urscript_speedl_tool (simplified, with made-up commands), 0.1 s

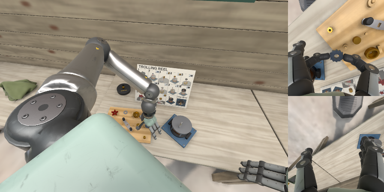R 373 425 -9, 0 100 0, -75 0 66, 126, tips 0 -75 145, 23 74 147, 0 74 147, -23 74 147. L 26 689 303, 1 100 -1, -70 2 72, 31, tips 0 26 129, 23 -83 142, 0 -22 130, -23 -83 143. Base. Head 41 51. Camera 1607, 0 78 63, 100 0 0

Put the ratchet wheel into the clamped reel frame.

right: speedl(in_tool([0.000, 0.000, 0.000, 0.00, 0.00, 0.00]), a=5)
right: rq_move(0)
right: set_thumb([0.000, 0.000, 0.000])
right: set_index([0.000, 0.000, 0.000])
right: set_middle([0.000, 0.000, 0.000])
right: set_ring([0.000, 0.000, 0.000])
left: speedl(in_tool([-0.078, -0.198, -0.161, 0.08, 0.08, -0.30]), a=5)
left: rq_move(223)
left: set_thumb([0.000, 0.000, 0.000])
left: set_index([0.000, 0.000, 0.000])
left: set_middle([0.000, 0.000, 0.000])
left: set_ring([0.000, 0.000, 0.000])
set_base([0.000, 0.000, 0.00])
set_head([0.00, 0.00])
